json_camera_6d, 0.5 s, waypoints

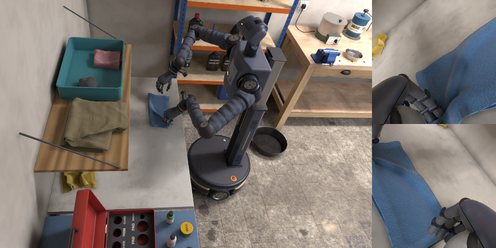R -146 -227 2013, -13 67 73, -80 37 -48, 29, tips 15 25 124, 21 69 126, 4 69 125, -13 70 121, -27 72 109. L -111 -16 1889, -16 67 72, 96 -6 27, 6, tips 15 -35 125, 21 -56 126, 4 -56 125, -13 -54 122, -28 -56 109. Base. Camera 2204, 13 -67 -73
{"right": {"position": [-0.146, -0.227, 2.013], "rotation": [0.589, 0.646, -0.486, -0.798, 0.366, -0.479], "gripper": 0.029, "thumb": [0.015, 0.025, 0.124], "index": [0.021, 0.069, 0.126], "middle": [0.004, 0.069, 0.125], "ring": [-0.013, 0.070, 0.121], "little": [-0.027, 0.072, 0.109]}, "left": {"position": [-0.111, -0.016, 1.889], "rotation": [-0.226, -0.737, 0.637, 0.961, -0.061, 0.270], "gripper": 0.006, "thumb": [0.015, -0.035, 0.125], "index": [0.021, -0.056, 0.126], "middle": [0.004, -0.056, 0.125], "ring": [-0.013, -0.054, 0.122], "little": [-0.028, -0.056, 0.109]}, "base": [0.000, 0.000, 0.000]}

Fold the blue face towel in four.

{"right": {"position": [-0.147, -0.227, 2.013], "rotation": [0.589, 0.646, -0.486, -0.798, 0.367, -0.479], "gripper": 0.030, "thumb": [0.015, 0.025, 0.125], "index": [0.021, 0.069, 0.125], "middle": [0.004, 0.070, 0.125], "ring": [-0.013, 0.070, 0.121], "little": [-0.027, 0.072, 0.109]}, "left": {"position": [-0.111, -0.014, 1.890], "rotation": [-0.226, -0.736, 0.638, 0.962, -0.064, 0.267], "gripper": 0.000, "thumb": [0.015, -0.039, 0.124], "index": [0.021, -0.051, 0.125], "middle": [0.004, -0.047, 0.125], "ring": [-0.013, -0.048, 0.122], "little": [-0.028, -0.048, 0.109]}, "base": [0.000, 0.000, 0.000]}
